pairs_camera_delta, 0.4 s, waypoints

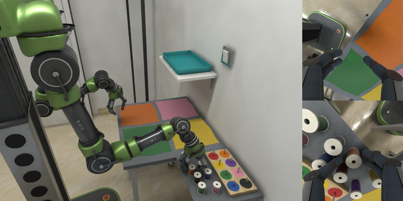R 192 312 935, 3 87 50, -90 -19 39, 44, tips 0 -31 146, 12 30 147, -12 30 147. L -198 58 1211, 3 87 50, 71 -37 60, 46, tips 0 32 146, 12 -31 147, -12 -31 147. Base. Camera 777, -3 -87 -50

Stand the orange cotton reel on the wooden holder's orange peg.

R: position x=+0 y=+0 z=+0 grip=-13 thumb thumb_x=+0 thumb_y=+8 thumb_z=+0 index index_x=+0 index_y=-8 index_z=+0 middle middle_x=+0 middle_y=-8 middle_z=+0 | L: position x=+0 y=+0 z=+0 rotation rx=+0.0 ry=+0.0 rz=+0.0 grip=+1 thumb thumb_x=+0 thumb_y=+0 thumb_z=+0 index index_x=+0 index_y=-1 index_z=+0 middle middle_x=+0 middle_y=-1 middle_z=+0 | base forward=+0 left=+0 turn_left=+0.0
